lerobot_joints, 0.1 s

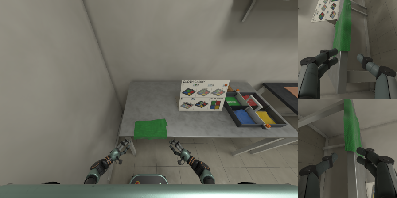R joints -18 11 64 124 -52 -124, 372 -177 797, 71 66 -24, 31 1 95, 42, tips 0 -31 146, 12 28 147, -12 29 147. L joints -18 10 64 122 -52 -122, 374 161 797, 70 -67 -24, -32 0 -95, 42, tips 0 31 145, 12 -29 147, -12 -29 147. Torso joints 851. Base. Head 0 49. Camera 130 0 1610, 66 0 -75, 0 -100 0
{"right_j1.pos": -18.5, "right_j2.pos": 11.2, "right_j3.pos": 64.2, "right_j4.pos": 124.2, "right_j5.pos": -51.7, "right_j6.pos": -123.5, "right_grip.pos": 33, "right_thumb_x.pos": 0.0, "right_thumb_y.pos": -30.6, "right_thumb_z.pos": 145.7, "right_index_x.pos": 11.5, "right_index_y.pos": 28.4, "right_index_z.pos": 147.0, "right_middle_x.pos": -11.5, "right_middle_y.pos": 28.7, "right_middle_z.pos": 146.6, "left_j1.pos": -18.0, "left_j2.pos": 9.6, "left_j3.pos": 64.4, "left_j4.pos": 121.9, "left_j5.pos": -51.5, "left_j6.pos": -122.4, "left_grip.pos": 34, "left_thumb_x.pos": 0.0, "left_thumb_y.pos": 30.6, "left_thumb_z.pos": 145.4, "left_index_x.pos": 11.5, "left_index_y.pos": -29.0, "left_index_z.pos": 147.0, "left_middle_x.pos": -11.5, "left_middle_y.pos": -28.9, "left_middle_z.pos": 146.8, "t1.pos": 850.9, "forward.pos": 0.0, "left.pos": 0.0, "turn_left.pos": 0.0, "pan.pos": 0.0, "tilt.pos": 48.6}

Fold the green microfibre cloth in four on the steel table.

{"right_j1.pos": -17.8, "right_j2.pos": 10.9, "right_j3.pos": 63.7, "right_j4.pos": 123.6, "right_j5.pos": -51.5, "right_j6.pos": -123.1, "right_grip.pos": 34, "right_thumb_x.pos": 0.0, "right_thumb_y.pos": -30.8, "right_thumb_z.pos": 145.8, "right_index_x.pos": 11.5, "right_index_y.pos": 30.0, "right_index_z.pos": 147.0, "right_middle_x.pos": -11.5, "right_middle_y.pos": 30.3, "right_middle_z.pos": 146.6, "left_j1.pos": -17.2, "left_j2.pos": 9.3, "left_j3.pos": 63.7, "left_j4.pos": 121.3, "left_j5.pos": -51.4, "left_j6.pos": -122.1, "left_grip.pos": 34, "left_thumb_x.pos": 0.0, "left_thumb_y.pos": 30.9, "left_thumb_z.pos": 145.7, "left_index_x.pos": 11.5, "left_index_y.pos": -30.5, "left_index_z.pos": 147.0, "left_middle_x.pos": -11.5, "left_middle_y.pos": -30.5, "left_middle_z.pos": 146.8, "t1.pos": 850.8, "forward.pos": -0.1, "left.pos": 0.0, "turn_left.pos": 0.0, "pan.pos": 0.0, "tilt.pos": 48.6}
